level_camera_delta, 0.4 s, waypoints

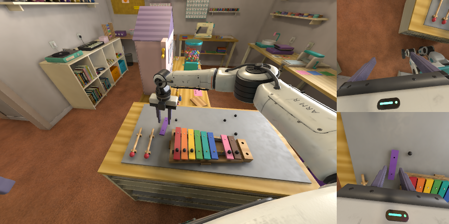R -22 478 420, 0 100 -1, 98 0 -22, 45. L -415 279 44, 0 100 0, 97 0 24, 128. Base. Head -14 44. Camera 538, 0 70 72, 100 0 0

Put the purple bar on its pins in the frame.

R500533503501500500500 L500500500500500500500 B500500500
